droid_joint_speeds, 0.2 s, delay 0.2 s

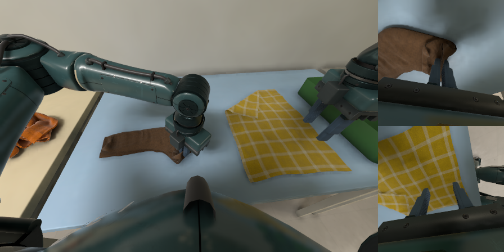R joints 138 68 -123 121 -69 93 -42, 356 -299 928, -1 1 -100, -100 -1 1, 50. L joints 98 18 -97 118 92 -89 60, 338 29 823, 7 9 -99, -62 -78 -12, 5. Torso joints 251. Base. Head 3 47. Camera 109 4 1178, 68 4 -73, 5 -100 0

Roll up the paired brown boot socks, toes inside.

[0.00, 0.00, 0.00, 0.00, 0.00, 0.00, 0.00, 0.54, -0.21, 0.69, 0.37, -0.18, 0.51, 0.20, -0.57, 1.00, 0.000, 0.000, 0.000, 0.00, 0.00, 0.00]
